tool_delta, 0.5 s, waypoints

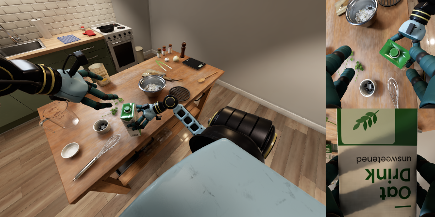R -157 467 314, -89 43 -16, 17 0 -99, 83, tips 19 -53 131, 19 46 132, -19 45 132, -19 -57 133. L -203 247 281, 31 73 61, 66 29 -69, 77, tips 19 46 131, 19 -47 132, -19 -47 132, -19 47 132. Camera 633, 0 77 64, 100 0 0

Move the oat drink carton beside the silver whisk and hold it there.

R518523533491500496485t500511501i500482500m500483499r500506501 L443527584454450557463t500483500i500520499m500520499r500480499
